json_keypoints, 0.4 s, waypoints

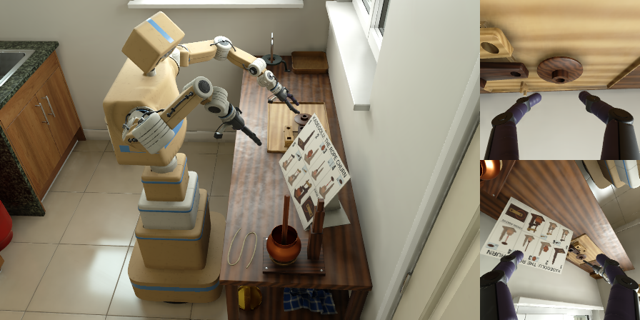R 400 -218 384, 37 38 -85, -72 70 0, 115, tips 0 -66 146, 0 65 147. L 635 398 94, 71 -1 -71, 1 100 -1, 58, tips 0 38 146, 0 -37 147. Base. Camera 467 -1382 1273, -6 75 -65, 100 6 -3
{"right": {"points": [356.1, -263.1, 485.7, 448.2, -264.6, 383.5, 351.9, -170.6, 384.0], "thumb": [0.0, -65.8, 146.0], "index": [0.0, 65.4, 146.5]}, "left": {"points": [550.1, 399.7, 178.3, 635.7, 437.3, 93.4, 634.7, 359.0, 93.9], "thumb": [0.0, 37.7, 146.1], "index": [0.0, -37.2, 146.9]}, "base": [0.0, 0.0, 0.000]}

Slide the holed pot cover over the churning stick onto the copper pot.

{"right": {"points": [355.7, -263.5, 485.9, 447.8, -265.0, 383.7, 351.4, -171.0, 384.2], "thumb": [0.0, -65.9, 146.3], "index": [0.0, 66.2, 146.9]}, "left": {"points": [589.1, 398.3, 124.3, 673.7, 437.1, 39.1, 673.7, 358.6, 39.4], "thumb": [0.0, 37.9, 146.2], "index": [0.0, -37.5, 146.9]}, "base": [0.0, 0.1, 0.000]}
